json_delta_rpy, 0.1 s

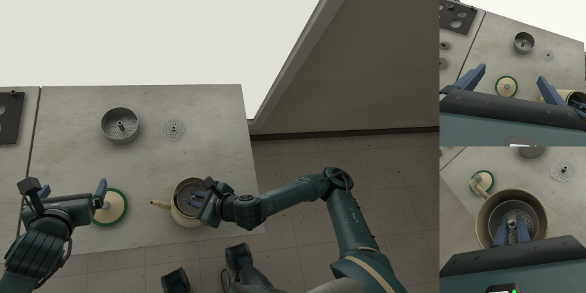R 388 11 140, 46 44 -77, 69 -73 -1, 16. L 479 269 271, 66 -13 -74, -20 -98 0, 110. Base. Camera 269 89 899, 30 -25 -92, -35 -93 14

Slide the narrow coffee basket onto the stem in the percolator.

{"right": {"grip": 0.28}}
